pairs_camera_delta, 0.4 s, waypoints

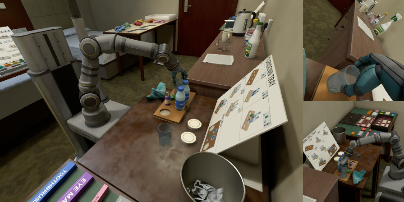R 151 -104 805, 10 82 57, 81 -40 43, 44, tips 14 13 104, 18 70 105, 4 69 106. Base. Camera 481, -7 -81 -58

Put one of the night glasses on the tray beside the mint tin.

position x=+1 y=+8 z=+6 grip=-15 thumb thumb_x=+0 thumb_y=+17 thumb_z=-3 index index_x=+0 index_y=-10 index_z=-1 middle middle_x=+0 middle_y=-8 middle_z=-1 | base forward=+0 left=+0 turn_left=+0.0
